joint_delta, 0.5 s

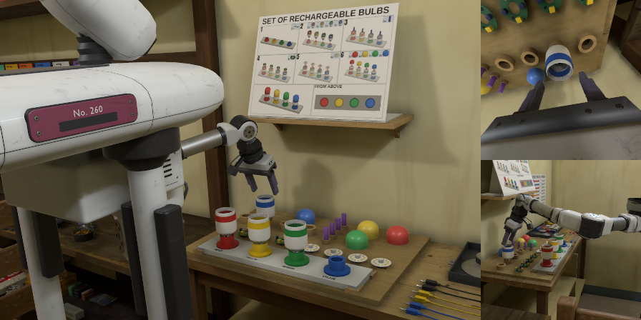R joints -61 92 80 88 99 79 153, 866 166 938, 40 0 -92, 1 100 0, 68. Torso joints 580. Base. Camera -325 -634 1378, 78 58 -23, 58 -81 -6

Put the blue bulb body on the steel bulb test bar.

R495480522511522479487500 B500500500
